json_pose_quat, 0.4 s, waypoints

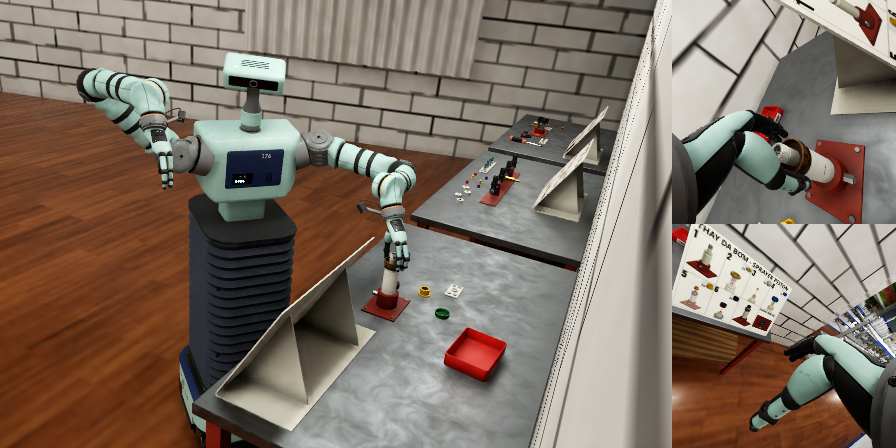R 421 -337 352, 0 0 -100, 100 0 0, 81, tips 13 -10 103, 18 89 104, 3 90 105. L 622 227 146, 1 0 -100, -100 2 -1, 59, tips 12 -3 105, 18 -75 106, 4 -75 105. Base. Camera 1769 -572 850, -81 43 -40, 43 90 10
{"right": {"position": [0.421, -0.337, 0.352], "rotation": [0.001, -0.707, -0.707, 0.000], "gripper": 0.081, "thumb": [0.013, -0.010, 0.103], "index": [0.018, 0.089, 0.104], "middle": [0.003, 0.090, 0.105]}, "left": {"position": [0.622, 0.227, 0.146], "rotation": [0.002, -0.699, 0.715, -0.003], "gripper": 0.059, "thumb": [0.012, -0.003, 0.105], "index": [0.018, -0.075, 0.106], "middle": [0.004, -0.075, 0.105]}, "base": [0.000, 0.000, 0.000]}

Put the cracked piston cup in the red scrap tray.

{"right": {"position": [0.420, -0.337, 0.352]}, "left": {"position": [0.621, 0.227, 0.146], "gripper": 0.049, "thumb": [0.012, -0.009, 0.105], "index": [0.018, -0.071, 0.106], "middle": [0.004, -0.069, 0.106]}}
